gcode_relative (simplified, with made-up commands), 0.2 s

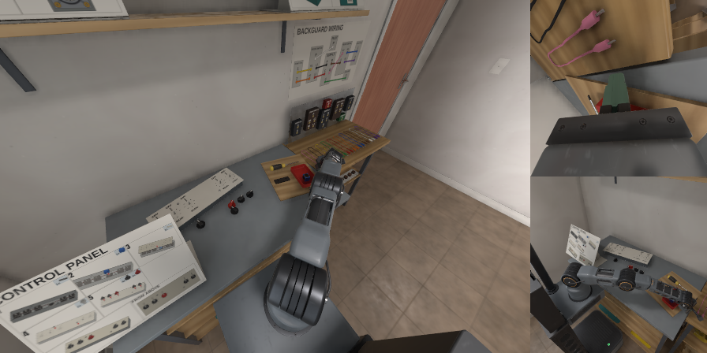R 487 -576 35, 44 -21 -87, -86 19 -48, 0. Base. Camera 8 122 750, 59 -38 -71, -54 -84 0

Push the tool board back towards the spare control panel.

G91 G1 X-0.1 Y-0.3 Z-1.8
